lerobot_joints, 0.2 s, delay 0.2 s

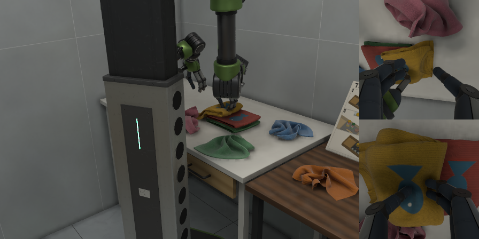R joints -12 -2 97 34 -74 119, 465 -83 846, -1 -2 -100, -35 -94 2, 24, tips 0 -21 146, 12 19 146, -12 19 147. L joints -37 -5 118 -37 -103 -91, 413 46 952, 13 -17 -98, 50 86 -8, 50, tips 0 35 146, 12 -33 147, -12 -33 147. Torso joints 715. Base. Camera -1097 -645 1479, 82 43 -38, 45 -89 -5
{"right_j1.pos": -11.7, "right_j2.pos": -2.0, "right_j3.pos": 96.6, "right_j4.pos": 33.6, "right_j5.pos": -74.2, "right_j6.pos": 118.8, "right_grip.pos": 19, "right_thumb_x.pos": 0.0, "right_thumb_y.pos": -21.4, "right_thumb_z.pos": 145.7, "right_index_x.pos": 11.5, "right_index_y.pos": 19.3, "right_index_z.pos": 146.4, "right_middle_x.pos": -11.5, "right_middle_y.pos": 19.5, "right_middle_z.pos": 146.6, "left_j1.pos": -36.5, "left_j2.pos": -5.3, "left_j3.pos": 117.9, "left_j4.pos": -37.4, "left_j5.pos": -103.2, "left_j6.pos": -91.0, "left_grip.pos": 40, "left_thumb_x.pos": 0.0, "left_thumb_y.pos": 34.5, "left_thumb_z.pos": 145.7, "left_index_x.pos": 11.5, "left_index_y.pos": -33.0, "left_index_z.pos": 146.9, "left_middle_x.pos": -11.5, "left_middle_y.pos": -32.6, "left_middle_z.pos": 146.7, "t1.pos": 715.1, "forward.pos": 0.0, "left.pos": 0.0, "turn_left.pos": 0.0}

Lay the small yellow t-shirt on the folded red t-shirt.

{"right_j1.pos": -9.4, "right_j2.pos": -4.0, "right_j3.pos": 98.4, "right_j4.pos": 33.8, "right_j5.pos": -74.7, "right_j6.pos": 117.8, "right_grip.pos": 19, "right_thumb_x.pos": 0.0, "right_thumb_y.pos": -21.2, "right_thumb_z.pos": 145.5, "right_index_x.pos": 11.5, "right_index_y.pos": 20.3, "right_index_z.pos": 146.9, "right_middle_x.pos": -11.5, "right_middle_y.pos": 19.3, "right_middle_z.pos": 146.8, "left_j1.pos": -36.5, "left_j2.pos": -5.3, "left_j3.pos": 117.9, "left_j4.pos": -37.4, "left_j5.pos": -103.2, "left_j6.pos": -91.0, "left_grip.pos": 39, "left_thumb_x.pos": 0.0, "left_thumb_y.pos": 34.6, "left_thumb_z.pos": 145.1, "left_index_x.pos": 11.5, "left_index_y.pos": -32.7, "left_index_z.pos": 146.9, "left_middle_x.pos": -11.5, "left_middle_y.pos": -33.0, "left_middle_z.pos": 147.3, "t1.pos": 714.9, "forward.pos": 0.0, "left.pos": 0.0, "turn_left.pos": 0.0}
